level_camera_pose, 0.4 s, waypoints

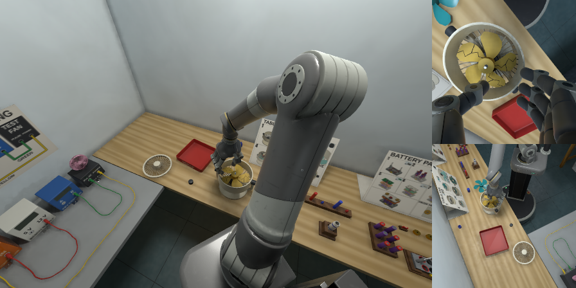R 55 688 519, -3 100 -1, -95 -3 -32, 53, tips 0 -39 176, 30 37 178, 0 37 178, -30 37 178. Base. Head -27 46. Camera 891, 0 72 70, 100 0 0
R514672380497600499405497468053t500500500i500500500m500500500r500500500 B500500500 E500500

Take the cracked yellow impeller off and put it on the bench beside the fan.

R526672379498600499405498469053
